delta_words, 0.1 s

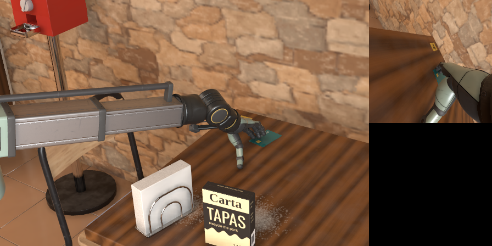R 125 868 1376, 36 92 -15, 34 2 94, 96, tips 16 -37 107, 21 130 107, 4 130 109, -13 131 105. Camera 867, -3 48 88, 100 7 0

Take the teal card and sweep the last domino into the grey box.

R left 35 down 2 near 1 tipnear 1 ccw 4 tipleft 1t500500500i503496503m500500500r500501500
